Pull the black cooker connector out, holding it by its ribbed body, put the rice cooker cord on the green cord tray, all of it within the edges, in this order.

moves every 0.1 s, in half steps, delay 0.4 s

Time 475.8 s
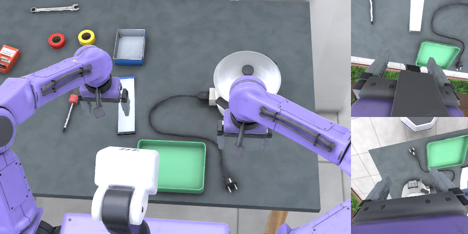C561 R522793393500600500400500509094e585734338 L435808428500600500600500491094e397713365

hold
B500500494
B500500479
R502500499 B500500461
L504500499 B500500448
B500500444
L504498499 B500500450
B500500466
L496500501 B500500486
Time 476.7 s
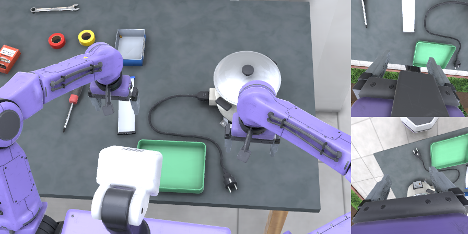C561 R528793389500600500401500516094e586734331 L444808431500600500599500484094e400713369

hold
R497500502
R498500501
hold
hold
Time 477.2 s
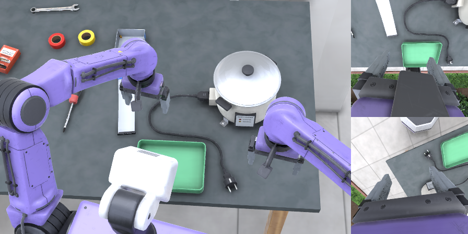C561 R539793380500600500404499529094e589734313 L461808432500600500596500471094e411713378

hold
L497500500
hold
hold
hold
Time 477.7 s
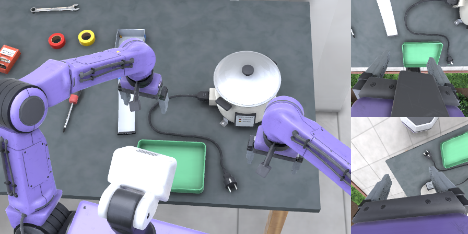C561 R538793380500600500404500528094e589734313 L460808432500600500596500472094e410713377

R504508499496508505496 L509508509502510496497
R510516498492518513491 L517516517504520495493
R515522497487528519500 L527524528506532491500
R518526495484534523494 L533528533508538490496
R518528495483534524500 L537532535508542487500
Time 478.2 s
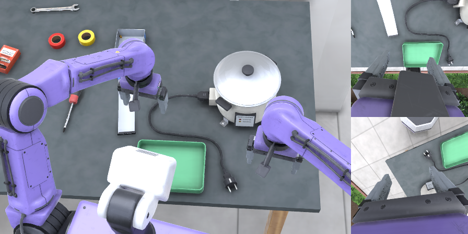C561 R538793380500600500404500528092e589734313 L460808432500600500596500471094e410713377

R518528495483536524495 L537534535510542486496
R518528497482536523500 L537534535510542486500
R518526497482536523494 L537532535511542488496
R518526497484534523500e518538487 L537532535511544488500
R518526497484534523495e520542483 L538532534510544486496
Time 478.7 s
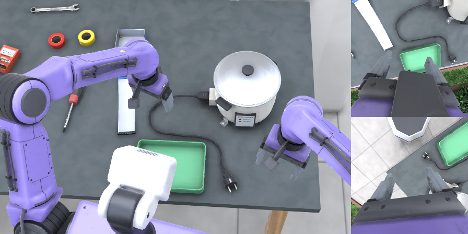C561 R542799379483598492414489549074e592739311 L466814438508600503585495448079e410717384

R518526497484536523500 L538532534508544487500
R518526497483536524494 L537532535510542486495
R519526499483536524500 L536534534510542486500
R519526499483534524495 L536532534510542486496
R519526499483536524500 L538532534510542486500
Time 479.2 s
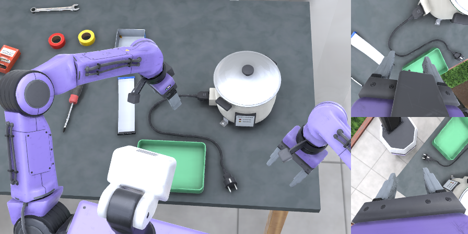C561 R546805379463592487433483572063e596746308 L475821446519598506563492423071e408727393

R519526499483536524494 L538532534511542488496
R520524501483536524500 L537532532511542488500
R520524501484534523495 L537532532508542487496
R518524502484534523500 L536532534508544487500
R518524502483534521497 L535530532508542487500
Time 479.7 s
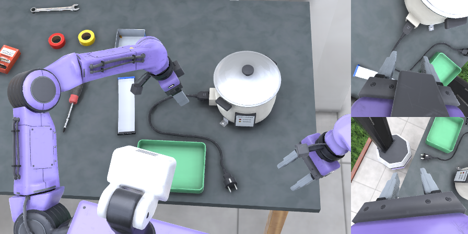C561 R550810379443581489458483589046e599754304 L483828453530595504534493406058e408739401

R518522502485530520500 L528526527509536489500
R516518501487526516500 L524520520508526490500
R508510501492516510500 L514512512505516494500
R503504500 L506506505502506496497
hold
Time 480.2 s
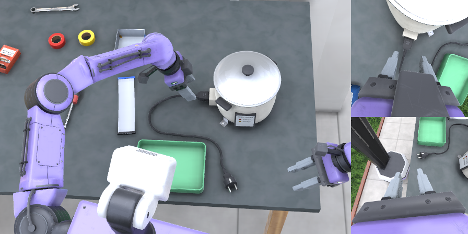C561 R554816379428569496486490599038e601762299 L491835461539592498501497400054e411754408

R500500500500500500500 L499500498500500500500
hold
hold
hold
hold
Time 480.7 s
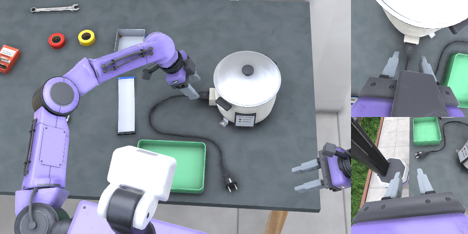C561 R556817379423564500496494600038e601766297 L493837463543590497492500400051e413760409

L506514501500500500497
L513530501500500500493
L520548498
R500500500 L523554498
L520552498
L516540501500500500500
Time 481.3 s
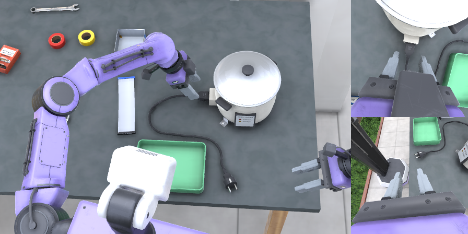C561 R556817379423564500496494600038e601766297 L493838463542591497492500400048e413760409

L508524501
L504510499
hold
L499500498500500500490
hold
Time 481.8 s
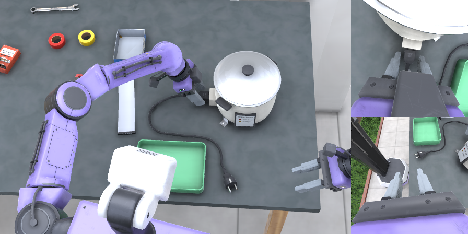C561 R556818379423564500496494600038e601766296 L498848462542591496492500400044e419767410

hold
hold
L500500500500500500466
hold
hold
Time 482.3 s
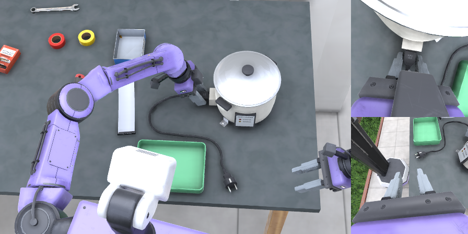C561 R556817379423564500496494600038e601766297 L498850462542591496492499400034e420768410

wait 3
L497500500e493504500
L493500500e487502499
L486498500e484500501
L477498502
L467498501
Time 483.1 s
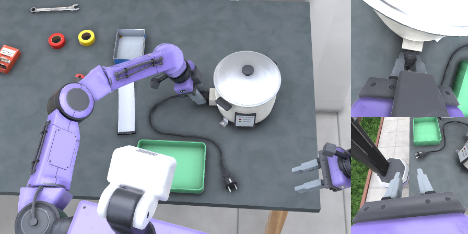C561 R556818379423564500496494600038e601766297 L498850462542591496492499400026e420768410

R494498499 L456498504
L446498503
R490496500 L439498504501500504500
L442498504
L468498503
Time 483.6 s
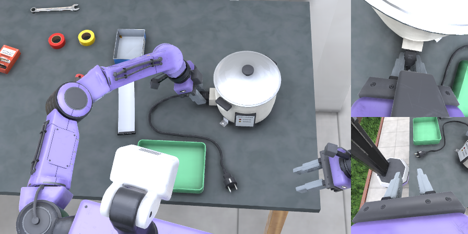C561 R557818379423564501496494600038e601765296 L498850462543590496492500400026e418768410

R504502499 L493502500
R508502497 L504500499
L506498498500502500500
L500498500
hold
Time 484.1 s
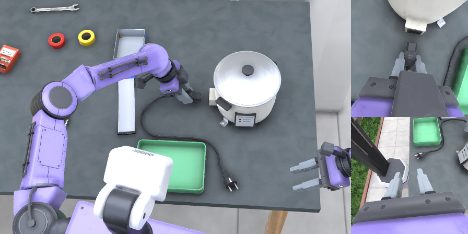C561 R555817379424564500495494600038e601765297 L487849463542591497493500400026e411766410

L498498501
L498488497499498506500
R500500500 L496472491497498509500
L493442480494498519500
L495416472493498525500
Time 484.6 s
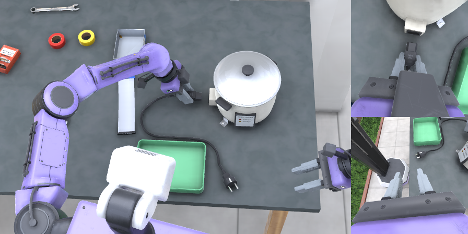C561 R556817379423564500496494600038e601766296 L488849463542591496491500400026e411766410

L502394467494496526500
L508386465496494525500
L517384469498492518500e519430475
L524384471502490510500
L532386475506488501500
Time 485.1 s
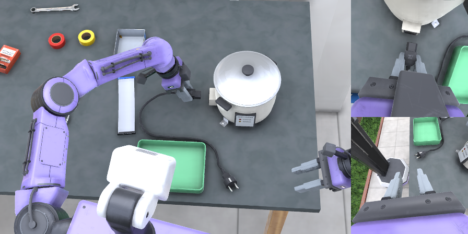C561 R556818379423564500496494600038e601765297 L488841460534594494493496400026e413759409

L537386476508486494500
L543388475510484490500
L545390471509484489500
L549390468508480487500
L549392466507478485500e500452466
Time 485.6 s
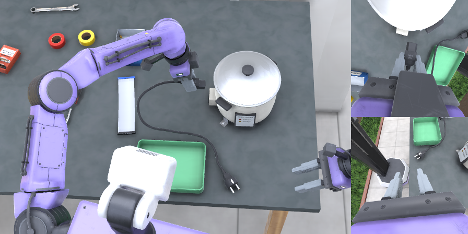C561 R556818379423564500496494600038e601766296 L491816454523597497500496400026e416743403

L553392461506476484500e501452463
L553394458503476483500
L554394452502474482500
L555396449502474482500
L553396446502476482500
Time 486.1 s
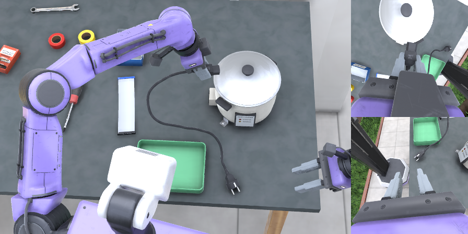C561 R556818379423564500496494600038e601766297 L501792448531595507515503401026e416729395

L550398446501478484500
L546400444501480487500
L543402443502482489500
L542404441500486490500
L536406440501490492500
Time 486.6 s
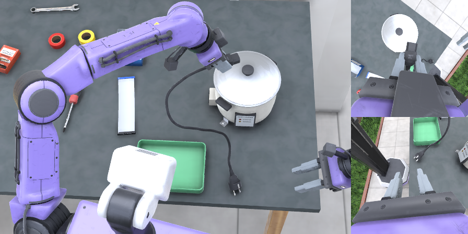C561 R556818379423564500496494600038e601766297 L513769437541590517534502406026e418719385

L528412442499494496500
L518418449
L505426458497500502500
L490434465496504505500
L474440477494510509500
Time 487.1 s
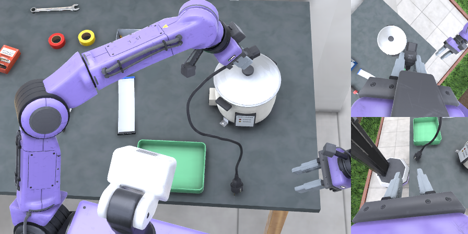C561 R556818379423564500496494600038e601766297 L523748425546586523546499411026e423712374

L461448483494514512500
L447456493491518516500
R496500501 L438466499491520519500
R482504503 L435474504494520519500
R463512504498502501497 L435482504497522517500e484508519
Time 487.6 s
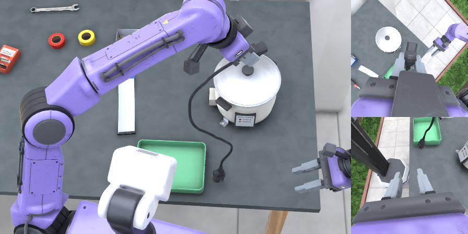C561 R556818379423564500496494600038e601766296 L523731415545587521545499411026e427710368

R436520506500504503500 L433492503500522514500
R412528507498506504500 L433500503502520510500
R393532511498506504500e499482540 L435510501505520507500
R383536511498506504496 L440518501507520503500
R376538511498506504500 L445532502507520500500
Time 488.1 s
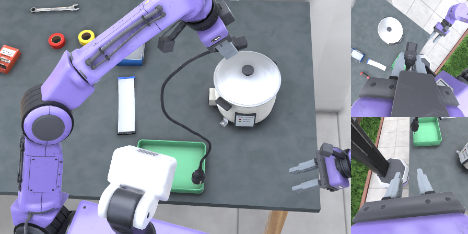C561 R553818379423564500496494600035e601765297 L511724415536592512532500405026e426711371

R374540512496508505497 L453544503506518498500
R374540512496508505500 L464560508503518493500
R374540512499508506500 L475574513499520491500
R375538514499508506500e473504594 L487588519495520489500e440538544
R377538513499508506496e467514599 L496596522492520489500
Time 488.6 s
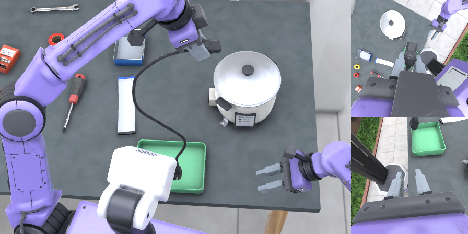C561 R531826382421562502500496600031e600760308 L498726415534593510517505402026e412710373

R386536511498508504500e463520594 L503592522489516488500
R399532509498506504500 L507582520490514490500
R421524506498506504500 L508560514493510493500
R445516505 L507540507495506496500
R470508502 L505520504498504497500
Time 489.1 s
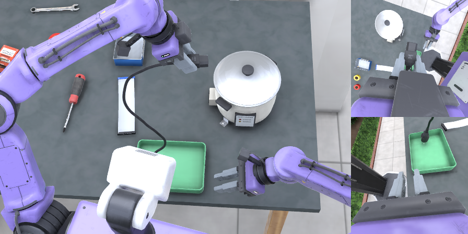C561 R503834385419559504505499600024e595758329 L492743418542591504502503400026e397716380

R487502502501502502500
hold
hold
hold
R500502500 L500502500
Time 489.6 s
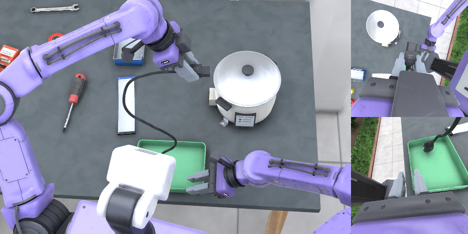C561 R487840387418558506508501600024e589761343 L494756421546588496495498400026e395722386

R500512500 L504514502503500500500
R501526502500500500496 L508532504507502500500
R501536502 L512562511512506499500
R501538502 L517590520515508497500
R500536503 L515606529512510496500
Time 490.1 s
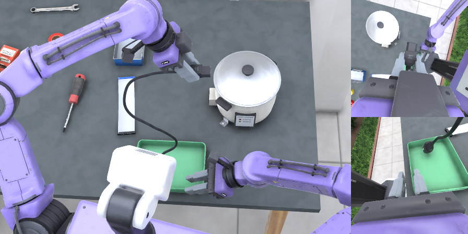C561 R487840387418557506508501600024e589762343 L494756422547588495494498400026e394722386

R500532503502500499494 L511608534509510496500e500542534
R501522502 L505604538503510498500e504548541
R501512502500500500486 L500600542497510500500e510552542
L495596545490510502500e515554543
L490594546485508503500
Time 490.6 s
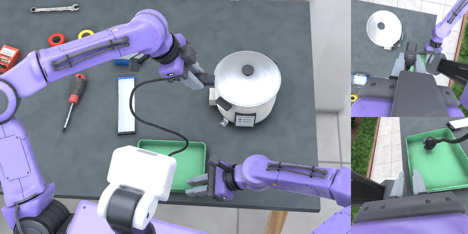C561 R487846387418557506508501600020e588767345 L497770425548588500490506401026e394725389

L489592540482504503500
L489588530481502501500
L489586515483498500500
L488584504484494499500
L489582491486490500500
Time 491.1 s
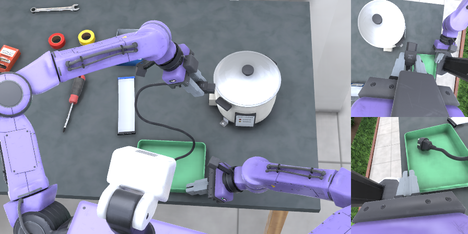C561 R487849387418557507508500600003e588769345 L497792434547588493482502402026e397737399

L490580478486488498500
L493576469488484496500e477530506
L494574460488482496500
L498566455489480495500
L502562450490480492500
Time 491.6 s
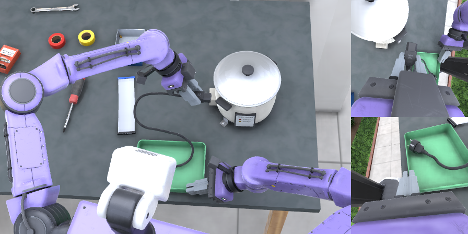C561 R487849387418557506508500600003e588769345 L494811437547586483484490402026e398746404

L509554447491480491500
L513548445491480491500
L518542441493478490500
L519538440493478490500
L516532443495482489500
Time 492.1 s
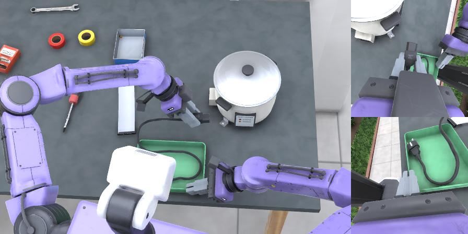C561 R487849387418557506508500600003e588769345 L493827428552583482496481402026e394751405

L508530448499488491500
L496530459
L485530469502502496500
L473530479504510499500
L463530489506516501500
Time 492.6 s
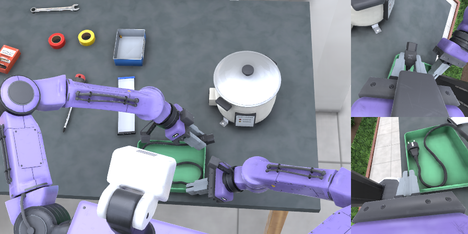C561 R487849387418557506508500600003e588769345 L497837416561578487510476403026e394751404

L454528498508520504500
L451528503510526508500
R500502500500502500500 L457526508512528511500
L466526511513530515500
L482524513515530519500e520504508
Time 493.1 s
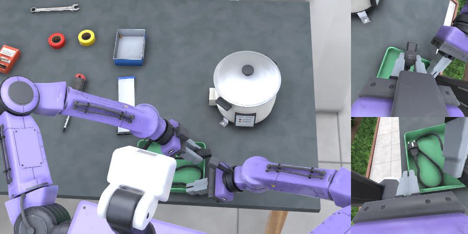C561 R487849387418557506508500600003e588769345 L493843409562577487507478403026e392752404

L495522513517528520500
L506520513517524520500
L512516511514520520500
L513510508510514515500
L509506506507510510500
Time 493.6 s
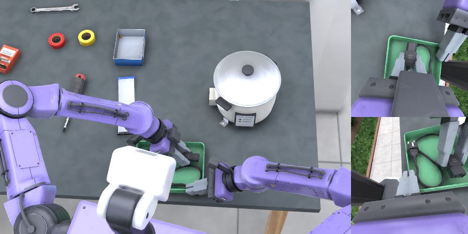C561 R486849387418557505507500600003e588769346 L485849411553583482487487402026e389756405

L505502504
L502500503502502503500
hold
hold
L500500500
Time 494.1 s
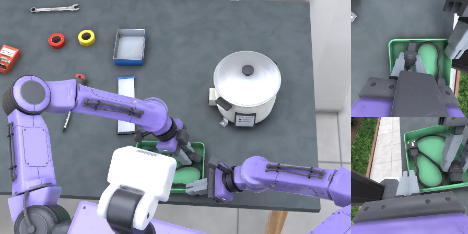C561 R486849387418557506507500600003e588769346 L487852413540590484473494404026e399754407

hold
L500500500500500500510
hold
R501502502500502500512 L500500500500500500507
hold
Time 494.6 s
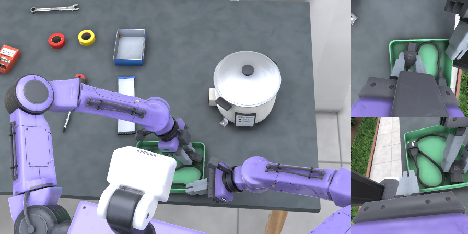C561 R487849387418557506507500600003e588769346 L487852413538591484472495404026e400753407

R500500500
hold
R500494500 L500496500
R504482499 L497484500
R512464499500500500507 L493468500
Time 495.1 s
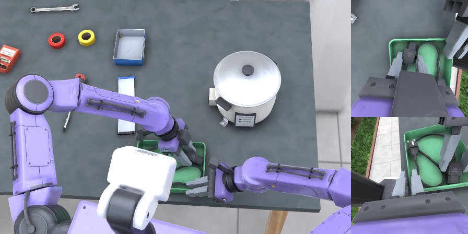C561 R487850387418557507508500600015e588769345 L488852413538591484472495404035e400753407

R520450498 L490454500
R534440496500500500520 L486446500500500500509
R555432495 L478438500
R574426495500500500517 L468430503500500500519
R581428494e538470408 L453420503
